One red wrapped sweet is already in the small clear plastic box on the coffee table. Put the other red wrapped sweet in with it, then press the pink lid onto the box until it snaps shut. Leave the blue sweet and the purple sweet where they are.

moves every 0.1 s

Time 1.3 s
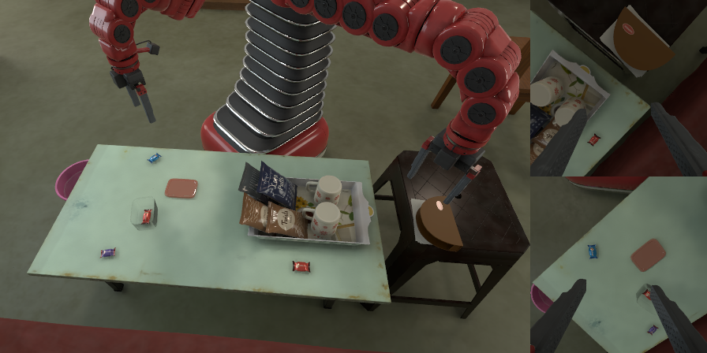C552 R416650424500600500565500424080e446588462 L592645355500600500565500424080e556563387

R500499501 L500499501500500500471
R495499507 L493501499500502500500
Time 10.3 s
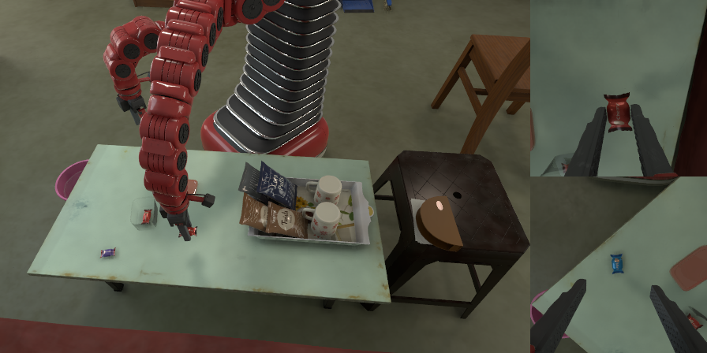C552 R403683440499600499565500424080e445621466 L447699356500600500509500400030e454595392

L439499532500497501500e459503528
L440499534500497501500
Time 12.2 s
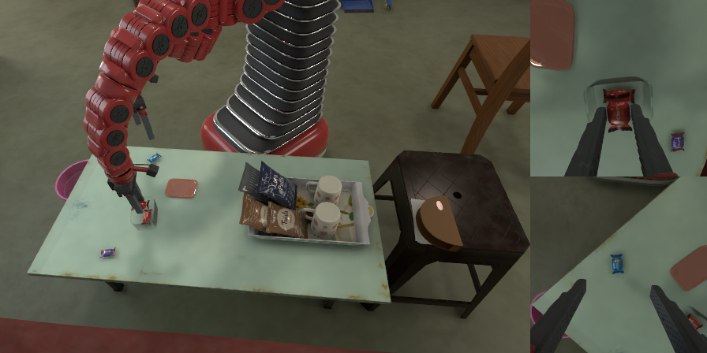C552 R403683440499600499565499424080e445621466 L408700378500600499515499401030e430594404

hold
Le502498491
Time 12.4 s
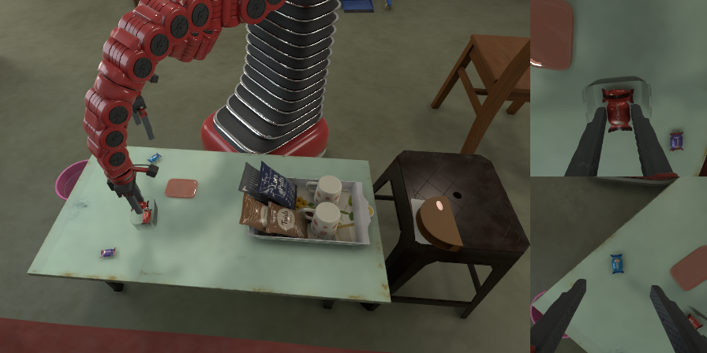C552 R403683440499600499565500424080e445620466 L408700378500600499515500401030e431592402

hold
Le504499492
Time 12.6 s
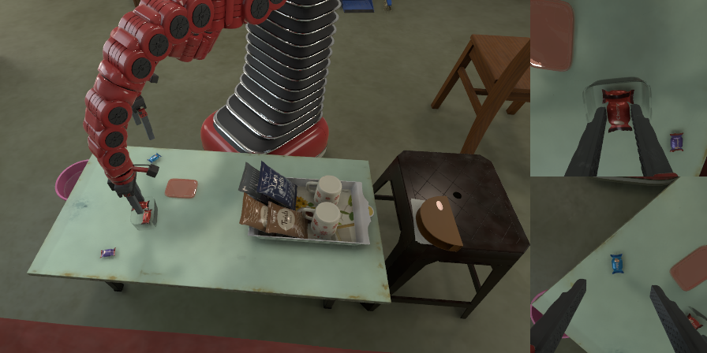C552 R403683440499600499565500424080e445620466 L409700378500600499515499401030e431592401

L500498500
Le505501495
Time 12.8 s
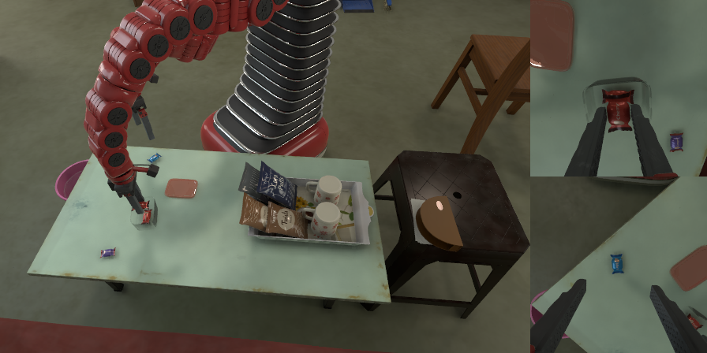C552 R403683440499600499565499424080e445621466 L409700378500600499516499401030e431592400

Le506503496
Le509506496
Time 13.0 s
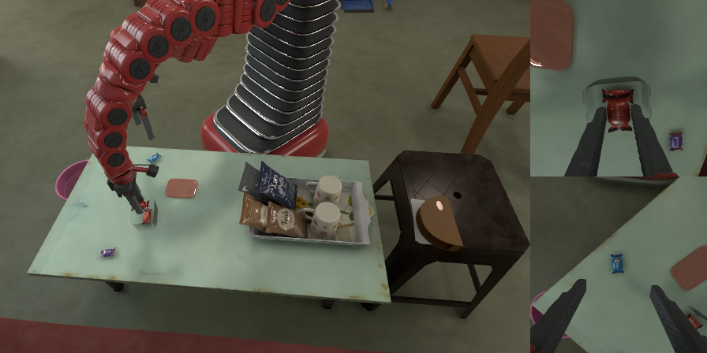C552 R403683440499600499565499424080e445621466 L409700378500600499515499401030e432592399

Le511507496
Le513509497
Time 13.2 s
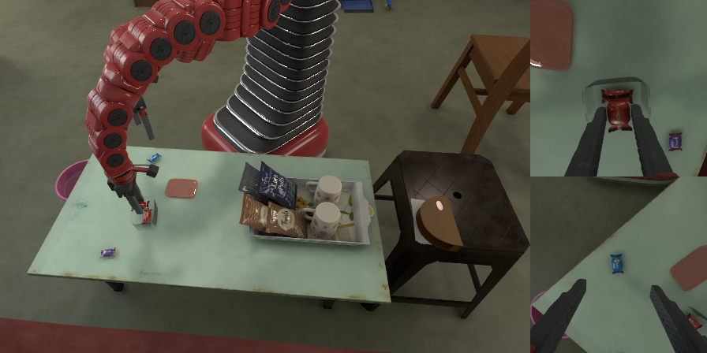C552 R403683440499600499565500424080e445621466 L409699378500600499515499401030e434592399

Le513512498
L501500501e517514497
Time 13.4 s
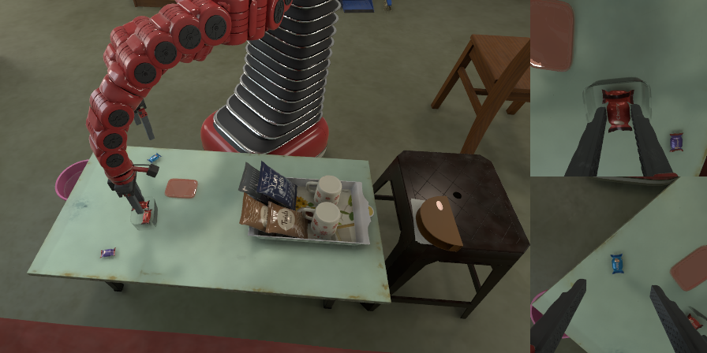C552 R403683440499600499565500424080e445621466 L409700378500600499515499401030e436594399

R500499500 Le518515497
Le519517497
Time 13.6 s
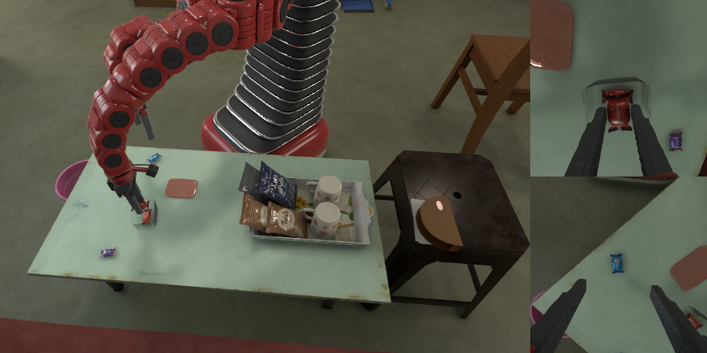C552 R403683440499600499565500424080e445621466 L409699378500600499515499401030e438596398

Re497502500 Le519521499
Re497500500 Le519523500
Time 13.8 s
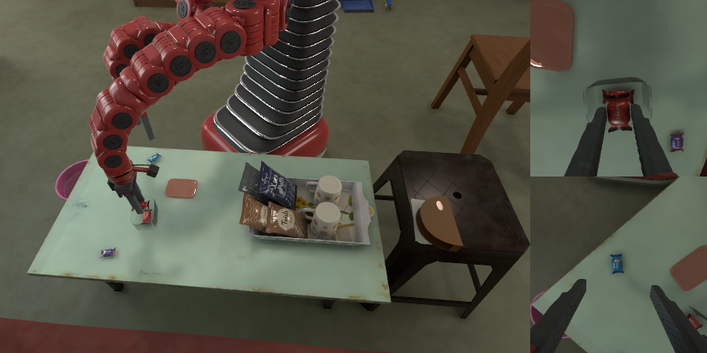C552 R403683440499600499565500424080e445621466 L409700378500600500515500401030e441599398

Le518525502
Le517527504
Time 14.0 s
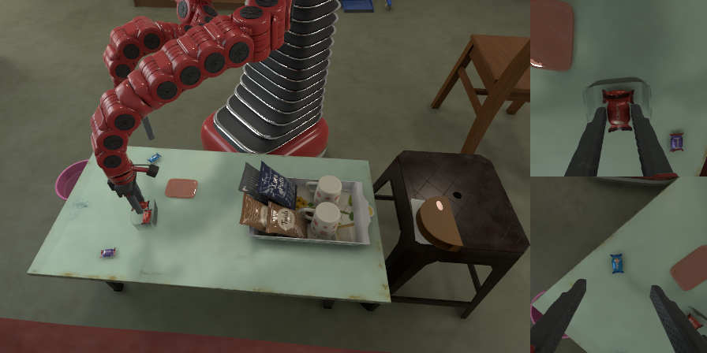C552 R403683440499600499565500424080e445621466 L409700378500600500515500401030e445602398

L500499501e514529507
L500499501e510530510
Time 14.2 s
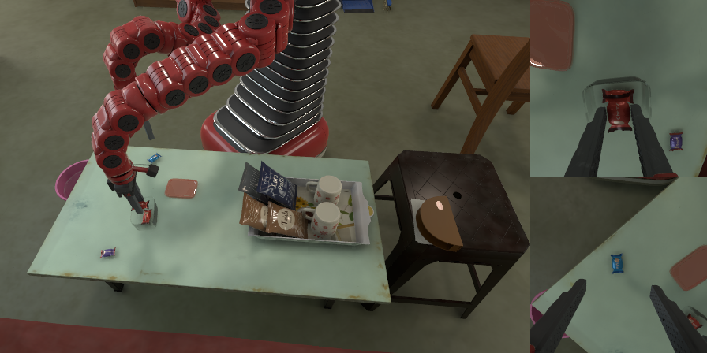C552 R403683440499600499565500424080e445620466 L408699378500600500515500401030e447607399

Le505532513
L500500500e501531516
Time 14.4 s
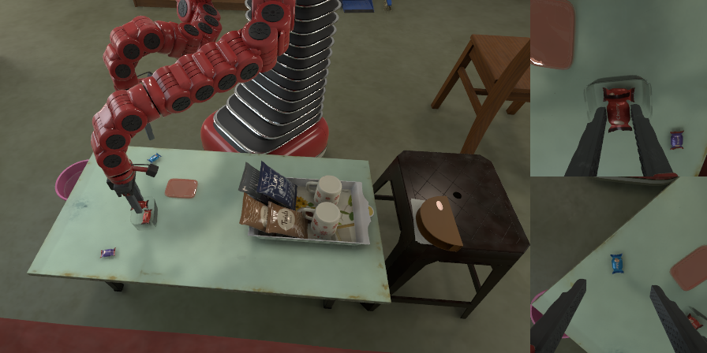C552 R403683440499600499565500424080e445620466 L408699378499600500515500401030e449612401

Le497529517
Le493527518
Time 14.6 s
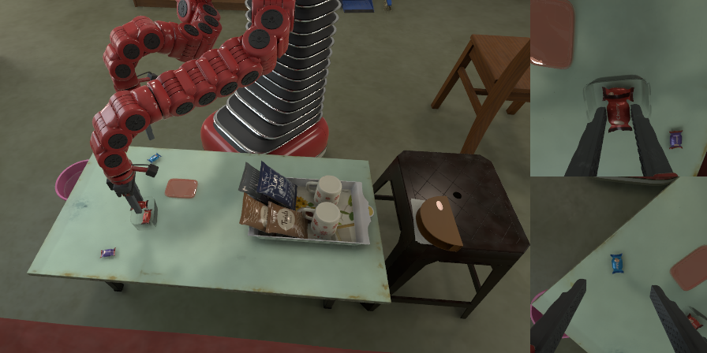C552 R403683440499600499565500424080e445620466 L408699378499600500516500401030e449616404

Le491524518
L502501502
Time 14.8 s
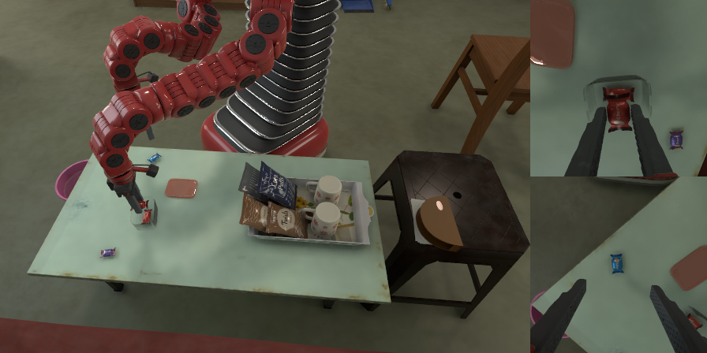C552 R403683440499600499565500424080e445620466 L408699378499600500516500401030e448621407

hold
hold
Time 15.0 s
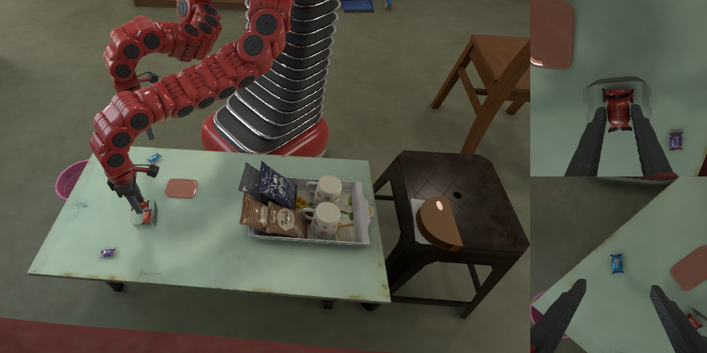C552 R403683440499600499565500424080e445620466 L409699378499600500516500401030e447622409

L501500501
hold
hold
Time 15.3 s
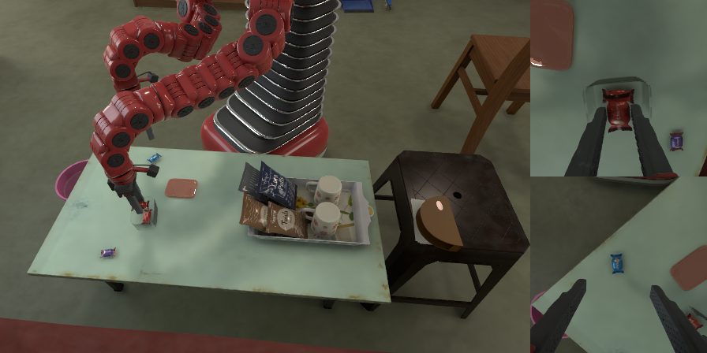C552 R403683440499600499565500424080e445620466 L409700378500600500516500401030e447623409

L501508501500500499500
L501518501
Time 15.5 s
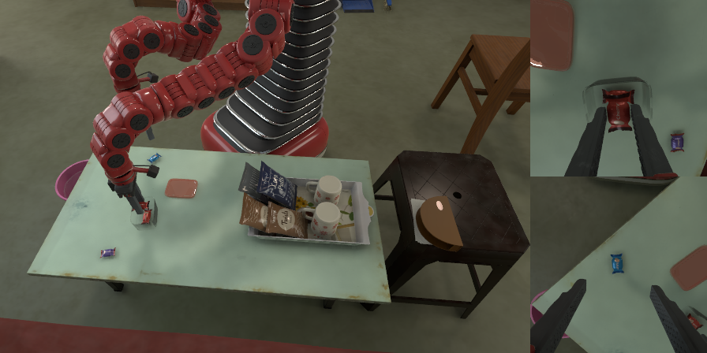C552 R403683440499600499565500424080e445620466 L409700378500600500515500401030e447623409

L501526501
L500527500
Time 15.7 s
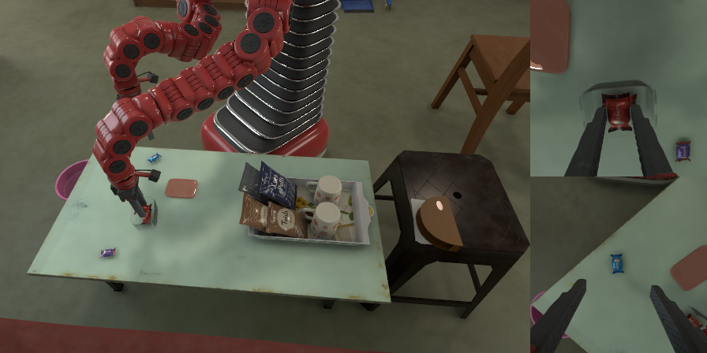C552 R403683440499600499565500424080e445620466 L409705378501600500515500401030e447624407

L500524499
L499518500
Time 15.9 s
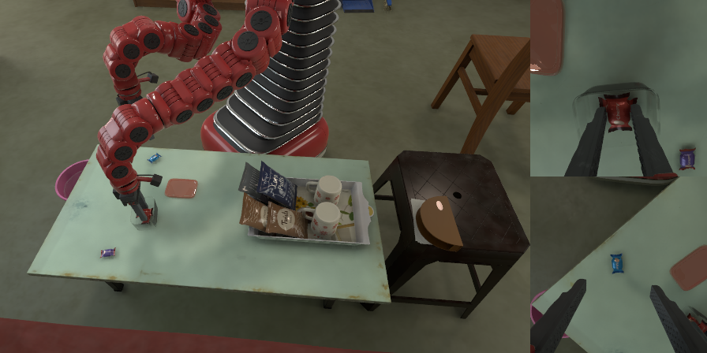C552 R403683440499600499565500424080e445620466 L409711378501600500516500401030e446625406

L500512501
hold
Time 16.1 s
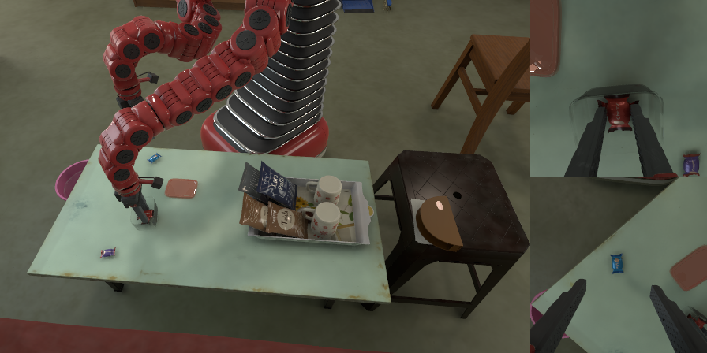C552 R403683440499600499565500424080e445620466 L409713378501600500516500401030e446625405

hold
hold
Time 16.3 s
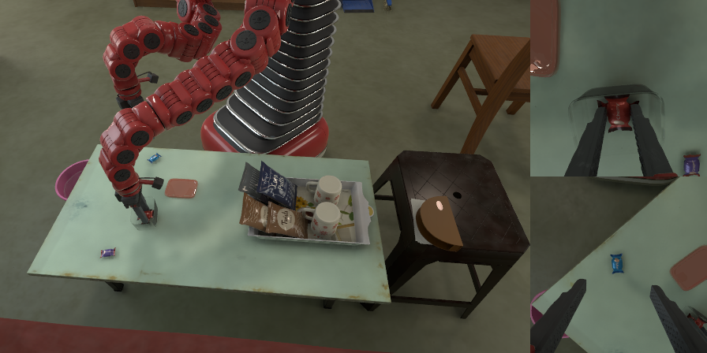C552 R403683440499600499565500424080e445620466 L409713378500600500516500401030e446626405

L500498501500500500514
L500498501500500500509
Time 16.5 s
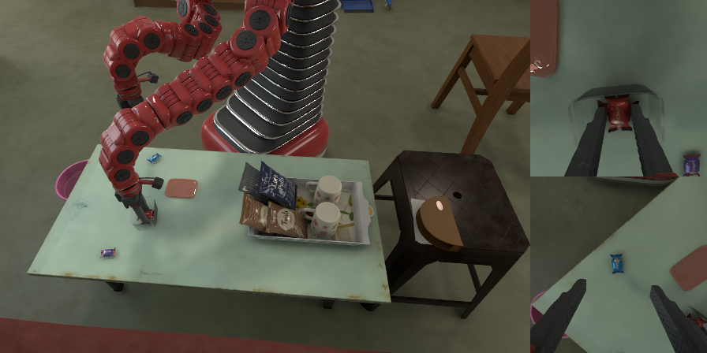C552 R403683440499600499565500424080e445620466 L409713378500600500516500401037e446626405

hold
hold
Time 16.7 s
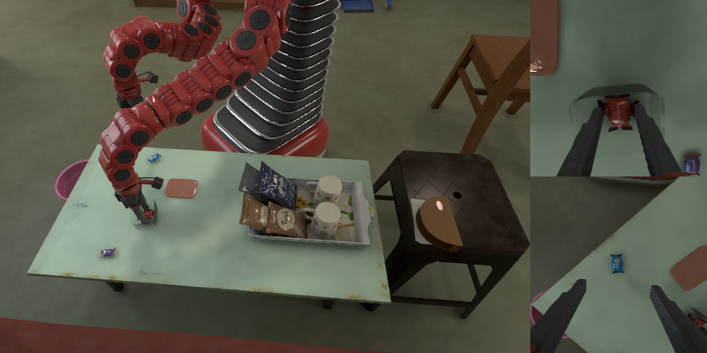C552 R403683440499600499565500424080e445620466 L409713378500600500516500401039e446626405

L501497500
L501488500
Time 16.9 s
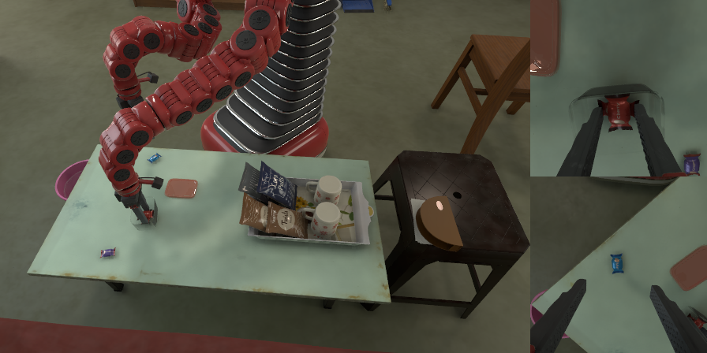C552 R403683440499600499565500424080e445620466 L409713378500600500516500401039e446626405

L501477501
L500465501
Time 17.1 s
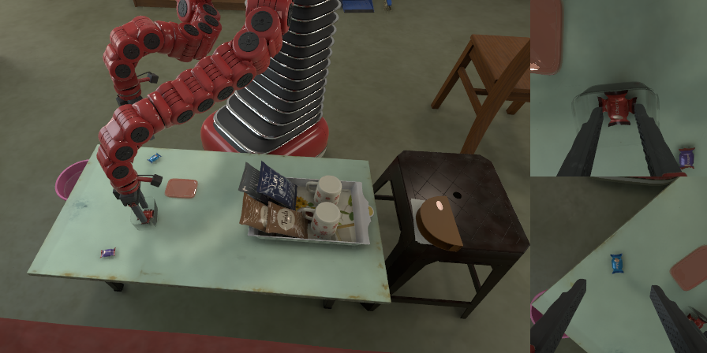C552 R403683440499600499565500424080e445620466 L409708378500600500516500401039e446625406

L501462502
L500470501
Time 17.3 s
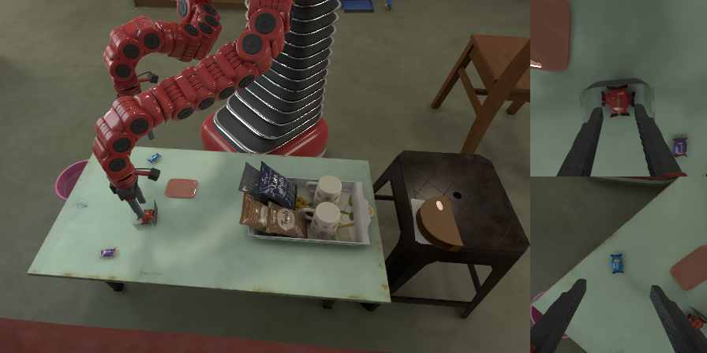C552 R403683440499600499565500424080e445620466 L409702378500600500516500401039e447623408

hold
hold
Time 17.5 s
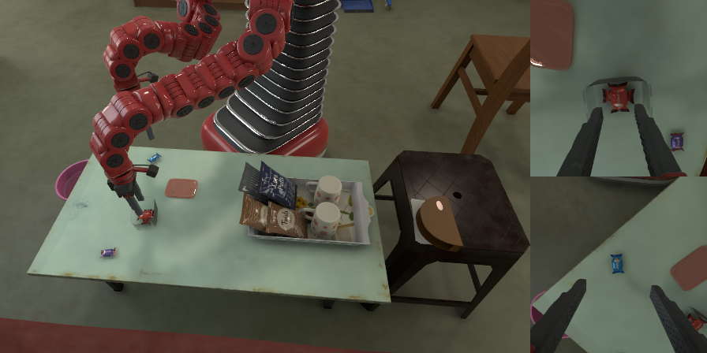C552 R403683440499600499565500424080e445620466 L408700378500600500516500401039e447622408

hold
hold
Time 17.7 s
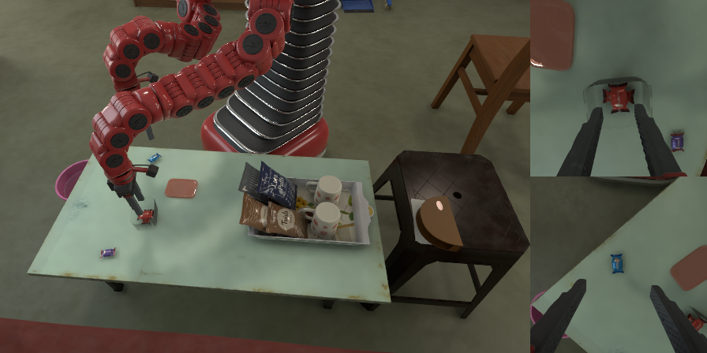C552 R403683440499600499565500424080e445620466 L409700378500600500516500401039e447622408

Le497505502
Le494511507
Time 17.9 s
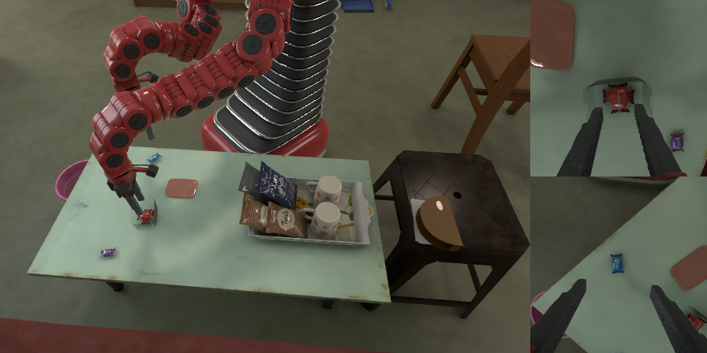C552 R403683440499600499565500424080e445620466 L409700378500600500516500401039e447622408

Le492515509
Le493514509
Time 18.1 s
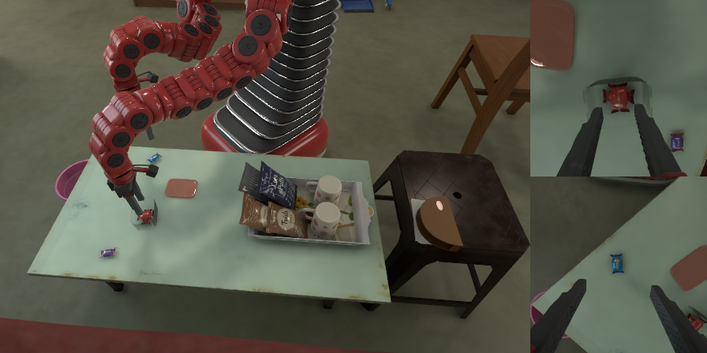C552 R403683440499600499565500424080e445620466 L409700378500600500516500401039e445625410

Le494512506
Le495510504
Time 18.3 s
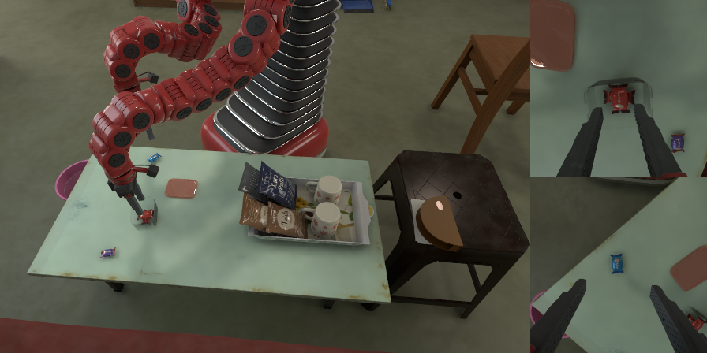C552 R403683440499600499565499424080e445620466 L409700378500600501516501401039e445627412

hold
Le496507501
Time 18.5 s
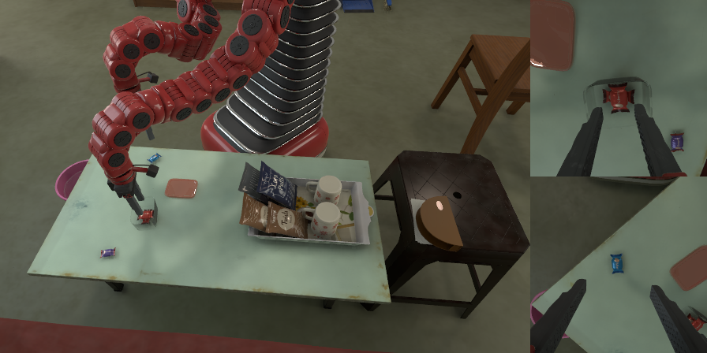C552 R403683440499600499565499424080e445620466 L409700378500600500516500401039e444629412

hold
hold
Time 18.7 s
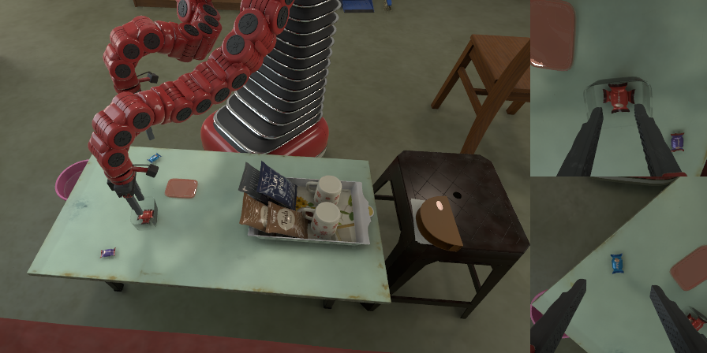C552 R403683440499600499565499424080e445620466 L409700378500600500516500401039e444630412

Le500505498
L500499501
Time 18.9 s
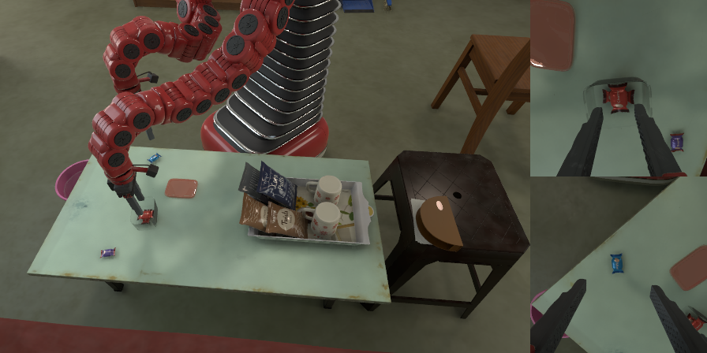C552 R403683440499600499565500424080e445621466 L409700378500600500516500401039e444630412

hold
Le503501495
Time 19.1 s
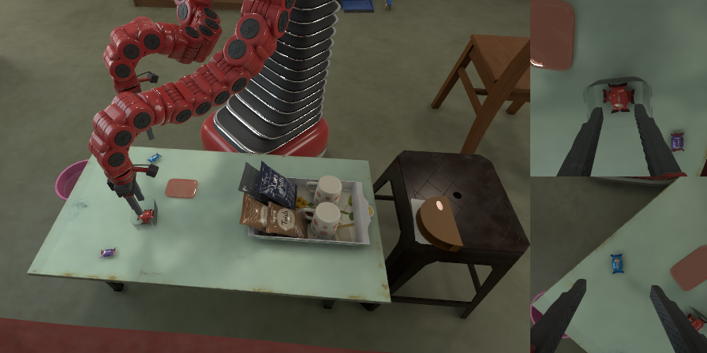C552 R403683440499600499565499424080e445622466 L409700378500600500515500401039e443631413

Le504501494
Le505500493
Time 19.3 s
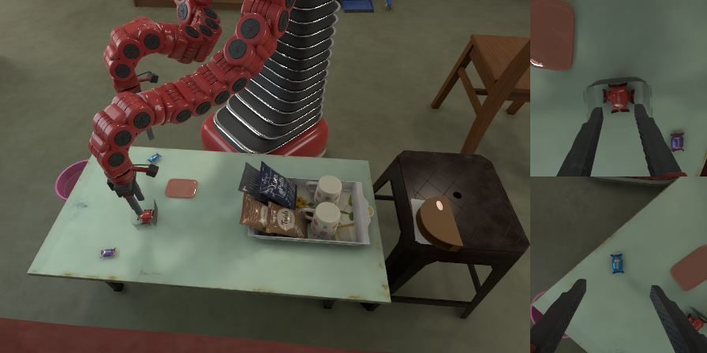C552 R403683440499600499565500424080e445621466 L409700378500600500516500401039e443631413

Le505500493
Le505498493
Le505496493
Le505494494
hold
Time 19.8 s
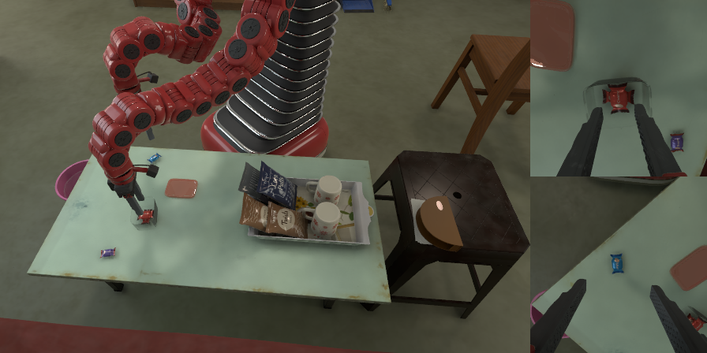C552 R403683440499600499565500424080e445621466 L409700378500600500516500401039e444631413

Le503488495
Le502484497
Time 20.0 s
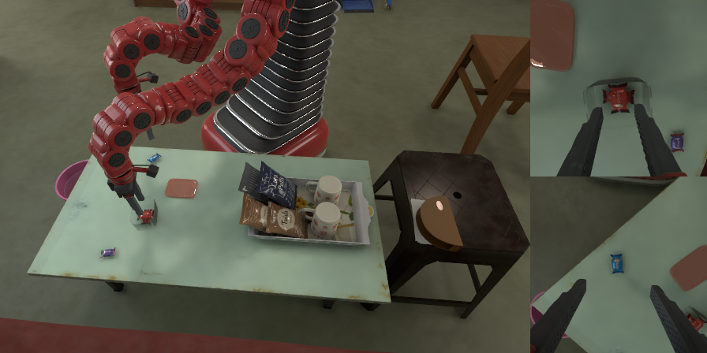C552 R403683440499600499565499424080e445621466 L409700378500600500516500401039e444630412

Le499481500
L500496501499500500540e494485505
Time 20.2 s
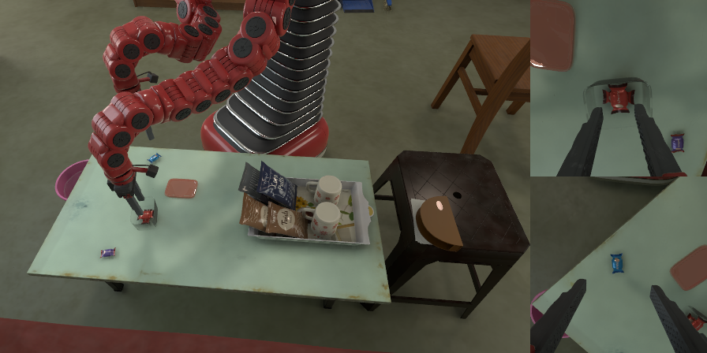C552 R403683440499600499565500424080e445620466 L409700378501600500515500401039e444627412

L506499507500501500540e503492509
L511492512498502502540e517495513
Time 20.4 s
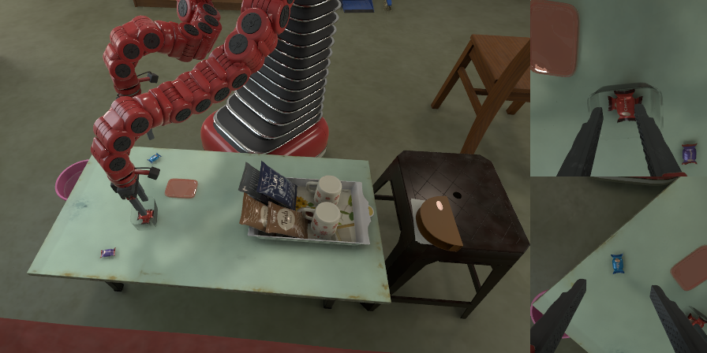C552 R403683440499600499565499424080e445621466 L411707382505600504514504401045e443631411

L515468514495504506535e541488513
R500498501 L518450520492507509500e564482512
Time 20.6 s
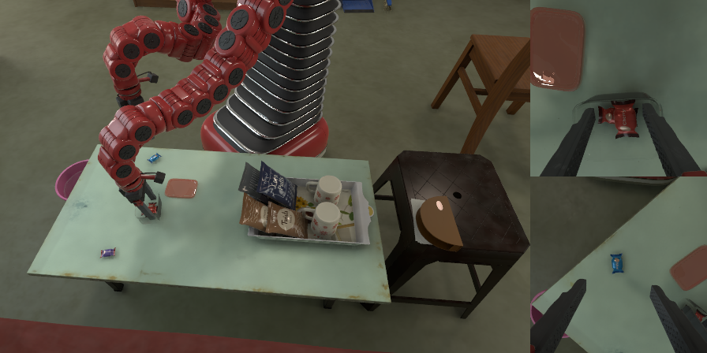C552 R403682440499600498565499424080e445620466 L414712385508599507515506401060e444636412

R500500500 L499500499500500500500e481469506
L496500497
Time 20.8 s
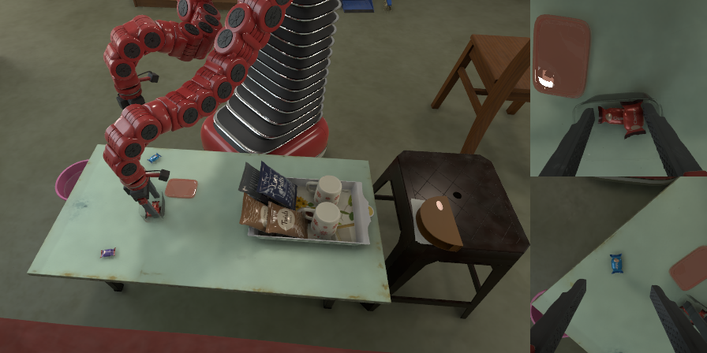C552 R403682440499600498565499424080e445620466 L416712386508599507516506401061e446637413

L496500498500501500500
R500499499 L496500498
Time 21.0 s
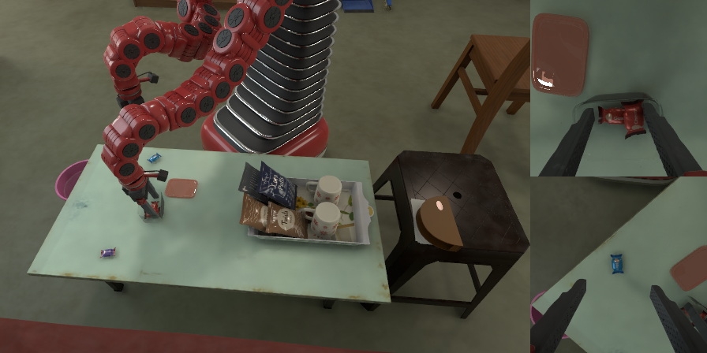C552 R403683440499600499565500424080e444621466 L415712385509599507515505401061e445636413

hold
R502498500 L501501502501500501490
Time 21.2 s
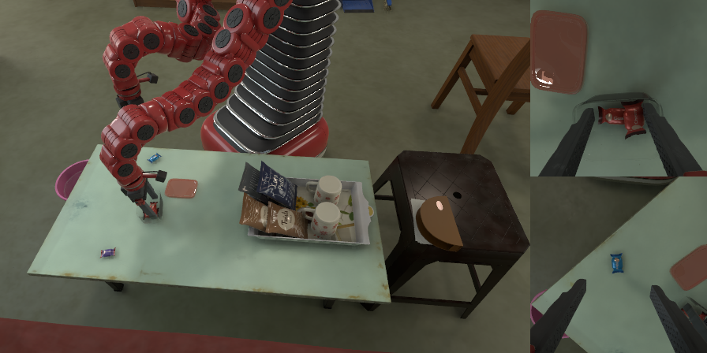C552 R403683440499600499565499424080e445620466 L414712385509599507515505401061e445636413

R501499501 L501500501500500502500
L500498501498500503500
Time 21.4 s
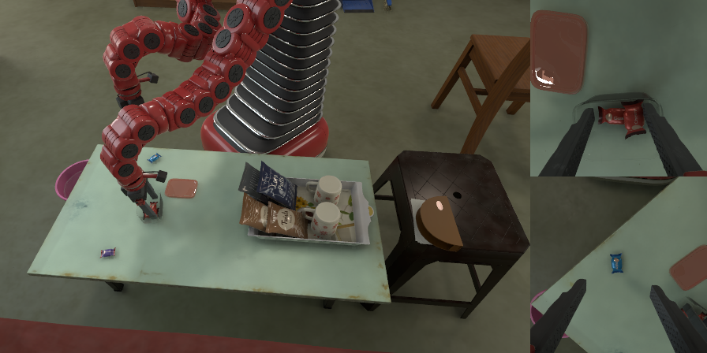C552 R403683440499600499565499424080e445620466 L414712385508599507515506401061e445636413

L498495500496500505500
L496492499495501507500
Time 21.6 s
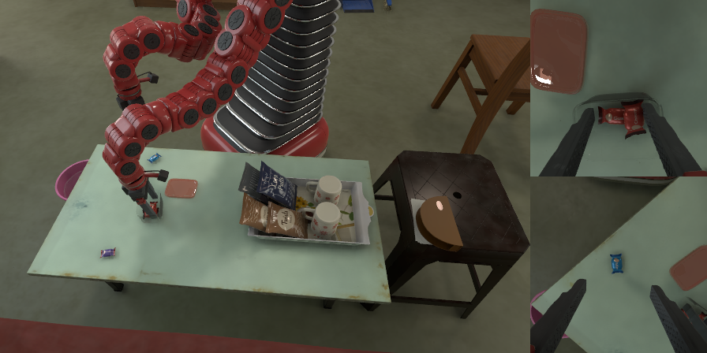C552 R403683440499600499565499424080e445620466 L414711385505600505515504401054e447638414

L496492499495501506500
hold
